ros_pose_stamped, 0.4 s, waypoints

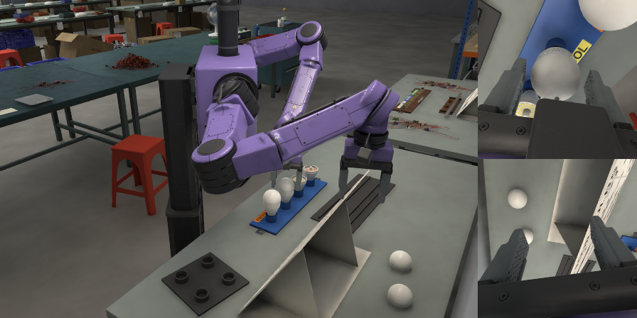R 344 -469 311, 0 0 -100, -97 23 1, 75. L 236 -49 100, 0 0 -100, -96 27 0, 73. Base. Camera 61 -1239 770, 1 90 -43, 100 -2 -1
right_pose: {position: {x: 0.3443, y: -0.4693, z: 0.3107}, orientation: {x: 0.621, y: -0.784, z: -0.002, w: 0.001}}
right_gripper: {position: 0.0747}
left_pose: {position: {x: 0.2362, y: -0.0487, z: 0.1000}, orientation: {x: 0.603, y: -0.797, z: -0.001, w: 0.001}}
left_gripper: {position: 0.0729}
base: {forward: 0.0000, left: 0.0000, turn_left: 0.000}

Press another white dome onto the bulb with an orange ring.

right_pose: {position: {x: 0.4239, y: -0.4402, z: 0.2528}, orientation: {x: 0.679, y: -0.734, z: 0.001, w: 0.001}}
left_pose: {position: {x: 0.2431, y: -0.0407, z: 0.1638}, orientation: {x: 0.565, y: -0.825, z: -0.001, w: 0.001}}
